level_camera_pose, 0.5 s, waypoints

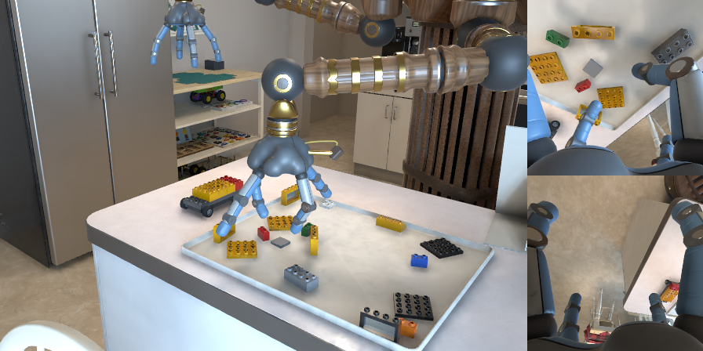R -255 206 1681, 0 100 0, 37 0 -93, 195, tips 0 -110 179, 109 0 179, 0 109 179, -109 0 179. L 36 434 926, -1 100 0, 66 0 -75, 74, tips 0 47 179, 146 0 158, 0 -47 179, -146 0 157. Base. Camera 1439, 0 35 94, 100 -1 0
R436552670500600500537500407195t500500500i500500500m500500500r500500500 L509609481499600500566500425074t500500500i500500500m500500500r500500500 B500500500

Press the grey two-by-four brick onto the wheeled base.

L519612454505600504563500423074
